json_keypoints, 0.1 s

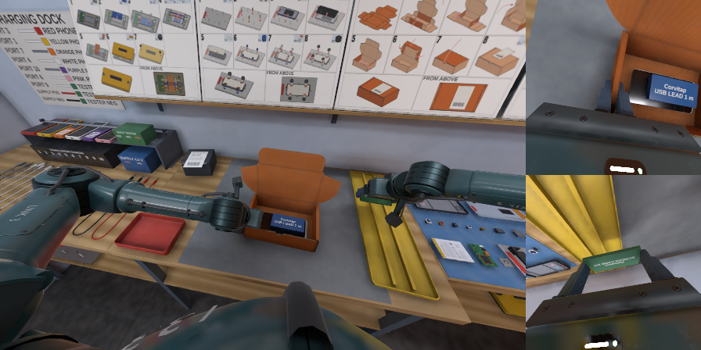R 546 -268 100, 56 -3 -83, 6 100 0, 89. L 440 121 44, 57 -4 -82, -6 -100 0, 9. Base. Camera 113 15 509, 75 14 -65, 18 -98 0
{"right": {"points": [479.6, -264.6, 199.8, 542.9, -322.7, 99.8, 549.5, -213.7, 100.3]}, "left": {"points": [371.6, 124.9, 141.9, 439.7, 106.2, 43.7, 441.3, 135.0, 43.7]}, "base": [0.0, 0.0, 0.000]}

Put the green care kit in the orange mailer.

{"right": {"points": [424.0, -234.1, 207.4, 487.0, -289.7, 107.1, 493.3, -185.6, 107.6]}, "left": {"points": [371.5, 124.7, 142.0, 439.8, 110.6, 43.8, 441.0, 130.5, 43.8]}, "base": [-0.1, 0.0, 0.000]}
